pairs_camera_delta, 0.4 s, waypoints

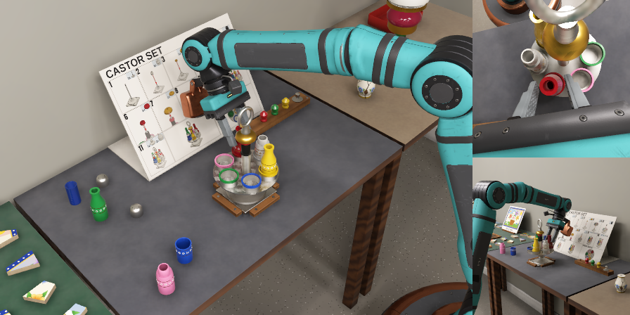R 9 -52 1378, 36 87 32, -70 48 -53, 44. Camera 1009, -2 -75 -66

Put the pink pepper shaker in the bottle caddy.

position x=-8 y=-46 z=-44 rotation rx=+0.0 ry=+0.0 rz=+0.0
